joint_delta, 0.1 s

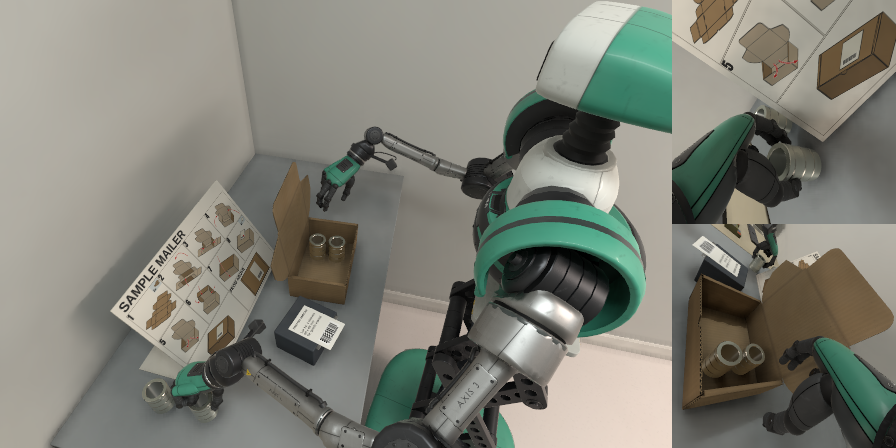R joints 16 25 -8 99 61 -75 -55, 492 -171 151, 19 10 -98, 40 90 17, 68, tips 14 5 124, 24 88 126, 6 88 126, -10 40 66, -22 39 59. L joints 24 52 -35 82 27 -52 26, 528 434 55, -3 26 -96, -100 -8 1, 43, tips 15 -18 124, 24 -76 125, 6 -76 125, -10 -40 63, -21 -39 57. Torso joints 411. Base. Camera 157 614 878, 28 -67 -69, -92 -40 2

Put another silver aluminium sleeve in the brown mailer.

R499500501501500500500500t500500500i500500500m500500500r500500500l500500500 L504527513544526467492485t502476495i499513498m500512497r500500497l500500498 B500500500
